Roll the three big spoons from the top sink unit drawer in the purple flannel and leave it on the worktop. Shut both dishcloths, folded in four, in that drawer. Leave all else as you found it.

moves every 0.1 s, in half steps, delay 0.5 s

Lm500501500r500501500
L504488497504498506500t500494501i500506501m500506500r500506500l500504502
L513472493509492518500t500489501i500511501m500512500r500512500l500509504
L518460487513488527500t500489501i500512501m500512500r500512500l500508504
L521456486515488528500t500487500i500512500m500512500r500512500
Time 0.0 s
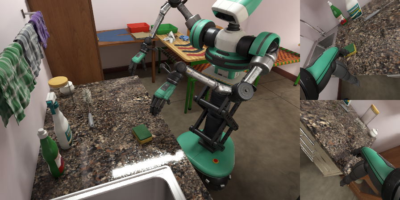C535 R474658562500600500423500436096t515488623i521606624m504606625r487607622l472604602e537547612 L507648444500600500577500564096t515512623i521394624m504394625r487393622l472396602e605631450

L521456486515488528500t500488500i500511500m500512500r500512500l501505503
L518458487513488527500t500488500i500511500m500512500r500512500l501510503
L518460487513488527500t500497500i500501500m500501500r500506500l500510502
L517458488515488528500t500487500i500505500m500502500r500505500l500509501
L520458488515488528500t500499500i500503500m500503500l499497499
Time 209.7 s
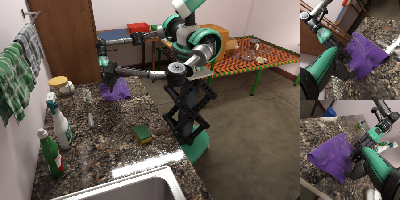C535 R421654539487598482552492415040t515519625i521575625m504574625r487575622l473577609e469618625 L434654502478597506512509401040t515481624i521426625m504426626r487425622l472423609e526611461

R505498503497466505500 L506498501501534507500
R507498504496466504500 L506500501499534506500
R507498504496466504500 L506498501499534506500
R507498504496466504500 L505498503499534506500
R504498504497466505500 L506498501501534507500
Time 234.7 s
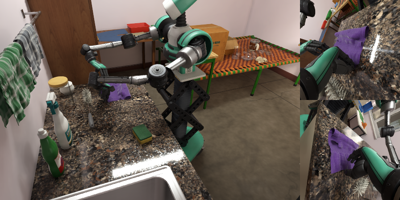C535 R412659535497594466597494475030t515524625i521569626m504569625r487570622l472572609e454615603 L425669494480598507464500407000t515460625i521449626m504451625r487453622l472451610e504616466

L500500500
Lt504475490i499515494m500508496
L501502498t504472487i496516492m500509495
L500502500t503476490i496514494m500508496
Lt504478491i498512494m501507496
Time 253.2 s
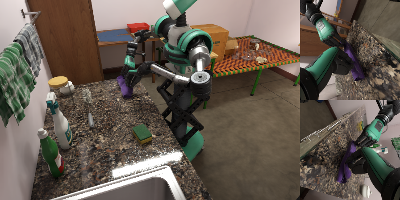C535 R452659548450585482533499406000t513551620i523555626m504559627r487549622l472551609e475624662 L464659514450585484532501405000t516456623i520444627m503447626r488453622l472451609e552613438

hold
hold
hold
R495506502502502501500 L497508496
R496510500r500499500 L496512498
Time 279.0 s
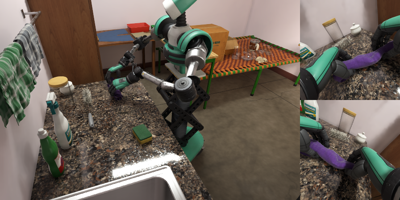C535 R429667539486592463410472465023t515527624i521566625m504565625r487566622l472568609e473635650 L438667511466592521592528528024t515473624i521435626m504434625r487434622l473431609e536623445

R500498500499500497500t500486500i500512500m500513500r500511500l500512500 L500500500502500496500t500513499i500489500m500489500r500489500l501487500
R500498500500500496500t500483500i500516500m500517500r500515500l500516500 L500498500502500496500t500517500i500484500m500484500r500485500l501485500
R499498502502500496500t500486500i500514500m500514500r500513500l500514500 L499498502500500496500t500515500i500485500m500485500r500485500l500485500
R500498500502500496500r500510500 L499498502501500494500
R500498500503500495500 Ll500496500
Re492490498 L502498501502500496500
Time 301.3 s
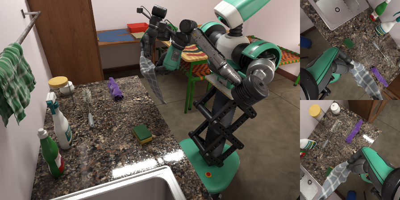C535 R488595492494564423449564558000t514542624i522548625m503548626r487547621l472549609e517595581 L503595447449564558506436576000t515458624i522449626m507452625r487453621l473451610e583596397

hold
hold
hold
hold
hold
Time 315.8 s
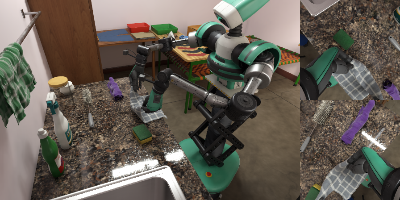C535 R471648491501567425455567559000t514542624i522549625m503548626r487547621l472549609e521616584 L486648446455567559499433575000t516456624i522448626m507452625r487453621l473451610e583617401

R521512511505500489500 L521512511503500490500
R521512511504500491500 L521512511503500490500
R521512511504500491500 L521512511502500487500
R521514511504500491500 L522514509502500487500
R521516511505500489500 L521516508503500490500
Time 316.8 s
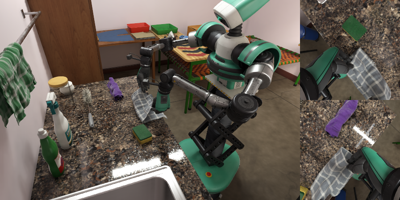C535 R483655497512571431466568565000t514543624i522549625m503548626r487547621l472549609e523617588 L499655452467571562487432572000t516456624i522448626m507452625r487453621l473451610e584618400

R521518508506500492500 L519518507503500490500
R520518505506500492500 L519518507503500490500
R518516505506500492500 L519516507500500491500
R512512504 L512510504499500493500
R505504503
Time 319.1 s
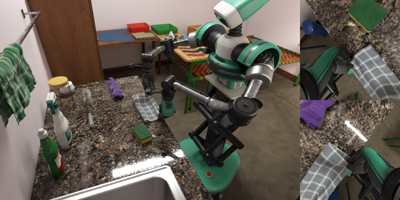C535 R491665503522574437476567570000t514543624i522549625m503548626r487547621l472549609e525620591 L508665455478574564476433570000t516456624i522448626m507452625r487453621l473451610e586622401

Rt500499500i499502500m500501500 Lt500501500i500500499m500498500
Rr500501500
Ri500498500 Ll500499500
hold
hold
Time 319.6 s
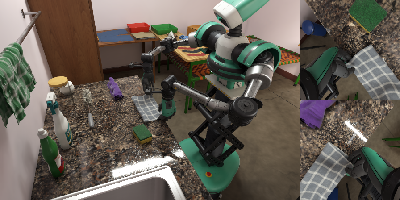C535 R491665504522575437476567571022t515528624i522565626m504565626r488564622l471567610e525620591 L508665454478574564476433570022t515472625i521433626m504436625r488438622l472434610e586622401

R497500510498500499500 L504500488
R494500521 L507500477
R491500527 L509498473
R491498527t500499500i500501500m500501500r500501500l501501500 L511498474498500499500t500501500m500499500r500499500l500499500
R491498527 L509498473
R491498527 L509498473
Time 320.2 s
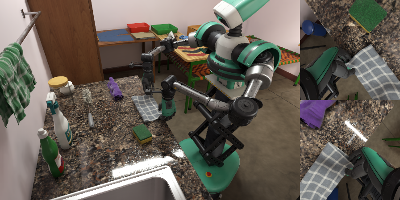C535 R491665503522575437476567570024t515527624i521566625m504567626r488567621l472569609e525620591 L508665454478574564476433570025t515473625i521433625m504433625r487433621l473431609e586622400

R492498525 L509496473
R492496525e504486518 L511496474
R492494525 L511494474e515488488
R492494525 L508494475e515488488
R495496515 L505496485
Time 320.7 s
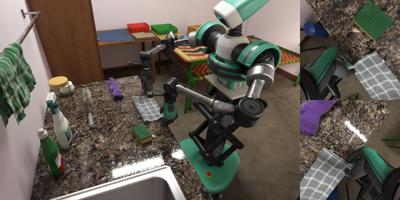C535 R489665510522574436476567570025t515526624i521567625m504567626r488568621l473570609e527619595 L510665448478575563476433570025t515473625i521433625m504433625r487433621l473430609e590621398

hold
hold
hold
R504496502500504500500t500495500i500506500m500505500r500505500l500505500 L504476488498500508500t500502500i500498500m500498500r500498500l500498500
R507494504500506500500t500493500i500507500m500507500r500507500l500507500 L507450477495500515500i500497500r500497500l500497500
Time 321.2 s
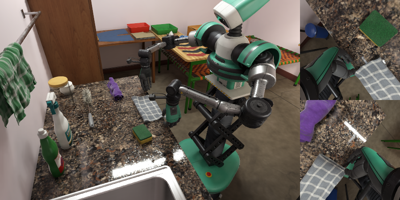C535 R487664517522574437476567570026t515526624i521567625m504567626r488568621l473570609e529617600 L513664440478575563476433570026t515474625i521433625m504433625r487432621l473430609e595619395

R512492504500508500500 L511438470492498521500t500507500i500493500m500493500r500493500l500493500
R512494504500508500500 L509442469494498521500
R511494505500510500500 L504444466493500523500
R509494504500510500500 L497444465491500527500
R510492503500508500500 L496444464490500529500
R510494503500508500500 L497446465491500527500
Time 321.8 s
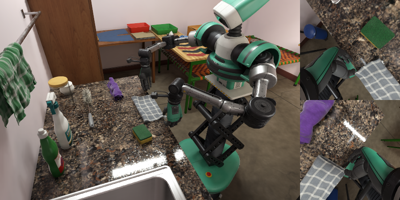C535 R487664517521574436477567571034t515523624i521571625m504571626r488572621l473574609e529616601 L513659438474574562479433572029t515475625i521432625m504431625r487431621l473429609e598617392

R512498504500506500500 L497446465491500527500
R512502504500504500500 L496446464490500529500
R513504505 L496446464490500529500
R514506503 L496446464490500529500
R514508503 L496448464490500529500
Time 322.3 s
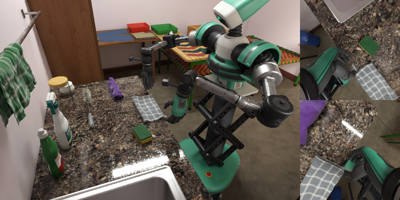C535 R490662518515574435483567572040t515519624i521574625m504574626r488575621l473577609e531616603 L513644429457571556494436576040t515481625i521426625m504425625r487425621l473423609e609611388

R513508505 L497452467490500524500
R510506503 L499468479495500515500
hold
L498498499499500502500
L497500501
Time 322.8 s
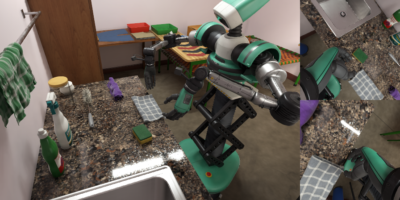C535 R493663519513574434485567573040t515519624i521574625m504574626r488575621l473577609e532616605 L511630419440562550509443582040t515481625i521426625m504425625r487425621l473423609e619606385

hold
hold
R499498502
R498498504 B500502500
R498500508 B500503500
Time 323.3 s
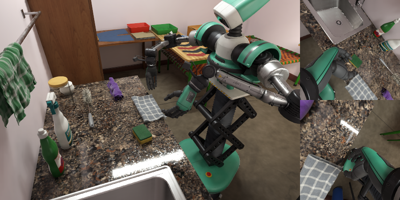C535 R495664520513574434485567573040t515519624i521574625m504574626r488575621l473577609e533616606 L511623414433557547516449584040t515481625i521426625m504425625r487425621l473423609e625604385

R498500508 L501500498 B500504500
R500500509 B501505500
R497500514 B501507500
R496500516 B501508500
R496498516 B501509500
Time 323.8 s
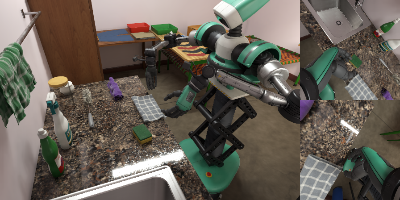C535 R494664520513574434485567573040t515519624i521574625m504574626r488575621l473577609e533616606 L511623414433557547516449584040t515481625i521426625m504425625r487425621l473423609e625604385

R495498518 B501510500
R494498521 B501511500
R495500524 B501512500
R494500526 B501513500
R493500528 B501514500
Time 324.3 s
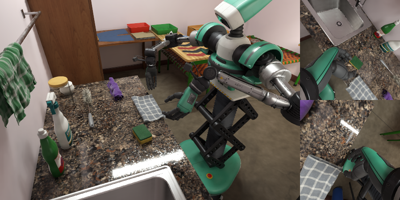C535 R494664520513574434485567573040t515519624i521574625m504574626r488575621l473577609e535615605 L511623411433557547516449584040t515481625i521426625m504425625r487425621l473423609e625604382

R495498529 B501514500
R494500530 B502515501
R493500532 B502515501
R491500531 B502516500
R491498531 B501517500
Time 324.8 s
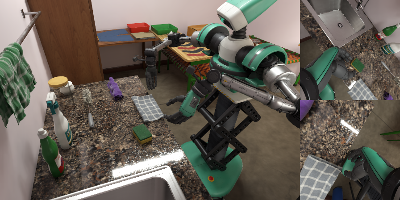C535 R494664520513574434485567573040t515519624i521574625m504574626r488575621l473577609e539614603 L513623405433557547516449584040t515481625i521426625m504425625r487425621l473423609e627604376

R492498534 B501517500
R494498535 B502517500
R494500535 B502517500
R491502536 B502518500
R489500535 B501518500
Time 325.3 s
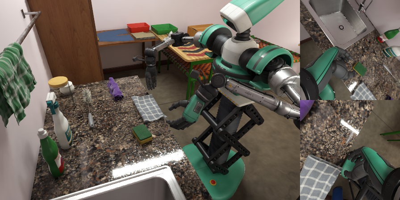C535 R494664520513574434485567573040t515519624i521574625m504574626r488575621l473577609e545611599 L515623397433557547516449584040t515481625i521426625m504425625r487425621l473423609e629604368

R491498536 B502518500
R495498533 B502517500
R492500534 B502517500
R490502533500502500500 B501516501
R492500534 B501516501
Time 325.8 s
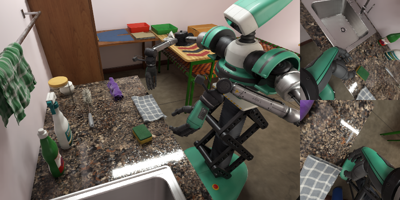C535 R494664520513574434485567573040t515519624i521574625m504574626r488575621l473577609e551608594 L517623389433557547516449584040t515481625i521426625m504425625r487425621l473423609e631604359

R494498530 B502515500
R494498530 B502515500
R493500528 B501514500
R493500528 B501514500
R495500527 B501513500
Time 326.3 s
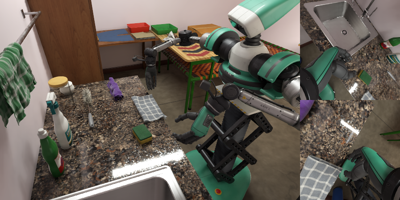C535 R494664520513574434485567573040t515519624i521574625m504574626r488575621l473577609e557606589 L519623379433557547516449584040t515481625i521426625m504425625r487425621l473423609e633604350

R495500524 B501512500
R494500521 B501511500
R495500520 B501510500
R495500518 B501509500
R496500516 B501508500
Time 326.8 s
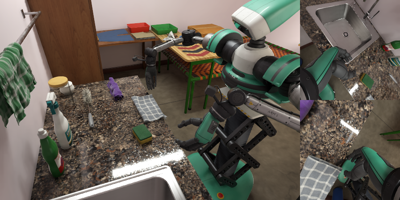C535 R494664521513574434486567573040t515519624i521574625m504574626r488575621l473577609e561603583 L521623371433557547516449584040t515481625i521426625m504425625r487425621l473423609e635604343

R497500514 B501506500
R499500511 B501505500
R498500508 B500504500
R499500506 B500503500
hold
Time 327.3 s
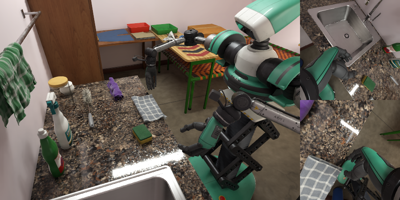C535 R494664520513574434486567573040t515519624i521574625m504574626r488575621l473577609e564602578 L522623366433557547516449584040t515481625i521426625m504425625r487425621l473423609e636604337

R501498503
R499500502
hold
hold
hold
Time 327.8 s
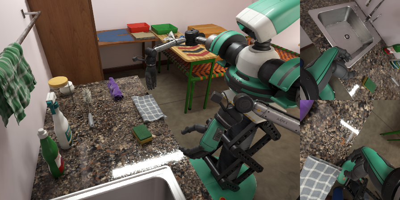C535 R494664520513574434486567573040t515519624i521574625m504574626r488575621l473577609e565602576 L523623364433557547516449584040t515481625i521426625m504425625r487425621l473423609e637604335

R502510492
R504522484
R505526478
R504522475
R505516473
R508510471
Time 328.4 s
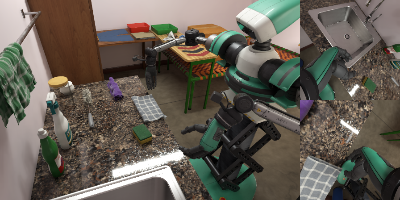C535 R494664521513574434486567573040t515519624i521574625m504574626r488575621l473577609e565602576 L523623364433557547516449584040t515481625i521426625m504425625r487425621l473423609e637604335

R510506467
R510504467
R510502467
R510500467
R510500467
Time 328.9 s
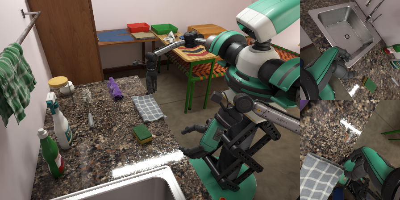C535 R495669515513574434486567573040t515519624i521574625m504574626r488575621l473577609e563604575 L523623364433557547516449584040t515481625i521426625m504425625r487425621l473423609e637604335

R509500469
R507498481
R504498493
hold
hold
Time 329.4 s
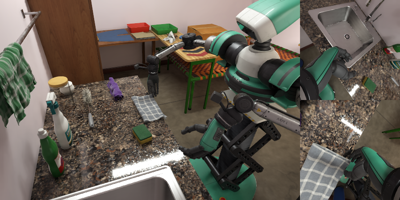C535 R497671507513574434486567573040t515519624i521574625m504574626r488575621l473577609e561607573 L523623364433557547516449584040t515481625i521426625m504425625r487425621l473423609e637604335

R499496502
R497490501
R497486501
R498486499
R498488499
R496488498
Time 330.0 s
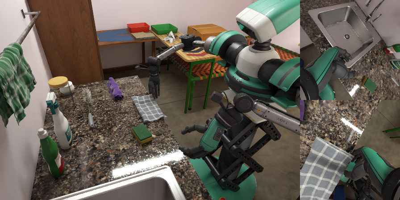C535 R499671502513574434486567573040t515519624i521574625m504574626r488575621l473577609e559608572 L523623364433557547516449584040t515481625i521426625m504425625r487425621l473423609e637604335

R494488499
R493490496
R491490496
R490494497
R486494497
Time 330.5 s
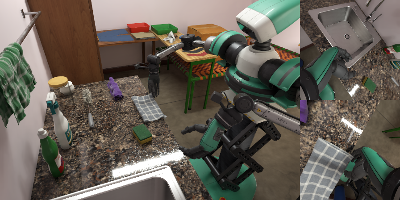C535 R498668502513574434486567573040t515519624i521574625m504574626r488575621l473577609e559608572 L523623364433557547516449584040t515481625i521426625m504425625r487425621l473423609e637604335

R482496495i502499500
R480496495
R476496495i503498500
R474496494i504497500
R472496493
